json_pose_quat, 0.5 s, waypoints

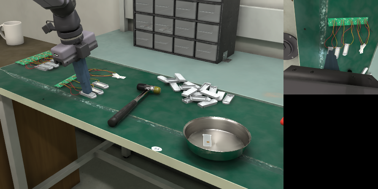R 292 592 21, 17 14 -98, 73 65 22, 0. Camera 320 -373 443, 13 90 -42, 99 -15 0
{"arm": {"position": [0.292, 0.592, 0.021], "rotation": [0.048, 0.406, 0.907, 0.099], "gripper": 0.000}}

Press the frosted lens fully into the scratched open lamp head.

{"arm": {"position": [0.291, 0.588, 0.001]}}
